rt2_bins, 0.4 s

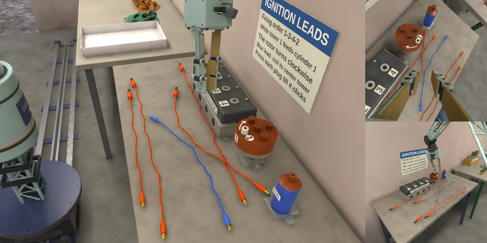R 803 -435 246, -8 -31 -95, -87 -44 22, 34. Camera 539 -1132 712, 20 74 -64, 97 -26 0

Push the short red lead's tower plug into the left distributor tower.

0 157 57 112 143 120 120 206
